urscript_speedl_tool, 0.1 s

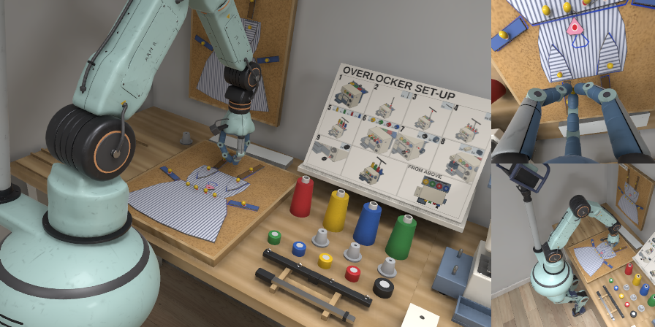R 24 602 1093, 0 100 -1, -30 1 95, 5, tips 0 -10 146, 9 5 146, -10 6 146. Base. Camera 668, 5 49 87, 100 -9 0

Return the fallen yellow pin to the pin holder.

speedl(in_tool([-0.036, 0.010, -0.017, 0.00, 0.00, -0.70]), a=5)
rq_move(255)
set_thumb([0.000, 0.000, 0.000])
set_index([0.000, 0.000, 0.000])
set_middle([0.000, 0.000, 0.000])
set_base([0.000, 0.000, 0.00])
